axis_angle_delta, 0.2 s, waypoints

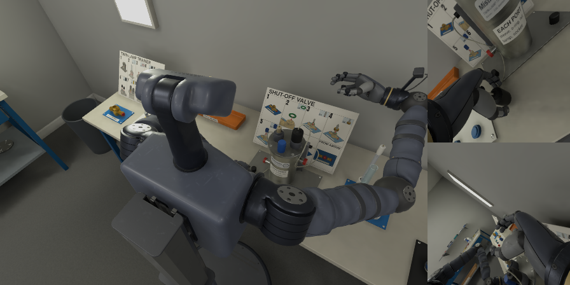R 586 -204 488, -55 83 1, 83 55 0, 42, tips 15 19 124, 23 76 125, 6 76 125, -10 40 66, -22 39 60. L 362 54 34, 1 0 -100, -98 19 0, 54, tips 15 -12 124, 24 -81 125, 7 -81 125, -10 -40 64, -22 -40 57. Base. Camera -184 -274 1034, 51 43 -75, 53 -84 -12

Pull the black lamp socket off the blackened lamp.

right position: 0.0 0.0 0.0; gripper: 4.4; thumb: 0.0 -0.2 0.0; index: 0.0 0.1 0.0; middle: 0.0 0.1 0.0; ring: 0.0 0.0 0.0; little: 0.0 0.0 0.0
left position: 0.0 0.0 0.0; gripper: 5.3; thumb: 0.0 -0.1 0.0; index: 0.0 0.0 0.0; middle: 0.0 0.0 0.0; ring: 0.0 0.0 0.6; little: 0.0 0.0 0.2
base: 0.0 0.0 0.0
